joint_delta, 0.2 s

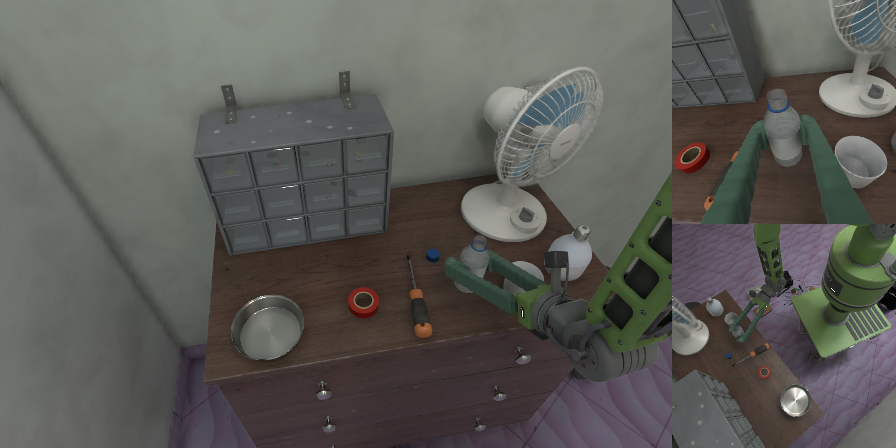R joints 11 67 118 148 64 -2, 724 28 93, 80 33 -50, 37 -93 -2, 53. Torso joints 110. Camera 193 227 742, 70 10 -71, 9 -99 -5

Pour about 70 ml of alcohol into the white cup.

R501471516494490540498
